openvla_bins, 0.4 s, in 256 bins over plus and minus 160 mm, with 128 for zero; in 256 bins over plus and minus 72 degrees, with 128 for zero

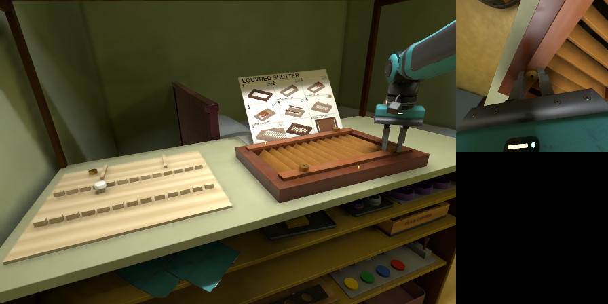R 487 -15 715, 7 93 37, -87 -13 47, 25. Base. Camera 346, -7 -93 -37

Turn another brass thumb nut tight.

128 128 128 130 159 140 35 128 128 128
